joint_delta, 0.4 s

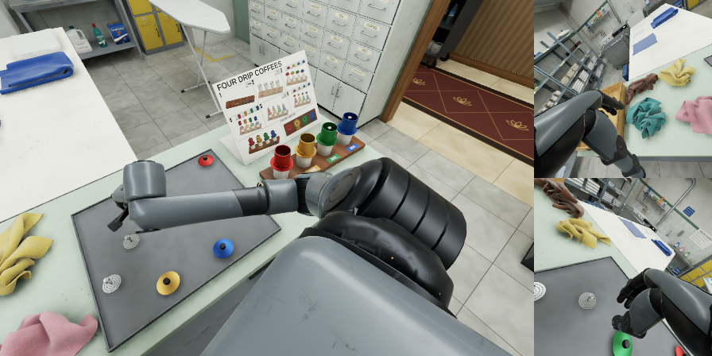R joints 22 36 -42 112 14 -73 48, 568 -108 114, 4 1 -100, 99 13 4, 22, tips 17 27 123, 25 67 124, 6 66 124, -13 40 66. L joints -13 64 41 131 67 -94 28, 429 466 364, 0 0 -100, -98 -19 0, 96, tips 17 13 122, 29 -106 123, 6 -107 125, -18 -107 121. Torso joints 769. Base. Head -52 50. Camera 97 -60 659, 39 -50 -77, -79 -62 0

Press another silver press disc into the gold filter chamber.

R563429439389490548500499t500500500i500499500m500500500r500500500 L500500501501501499501500 B500500500
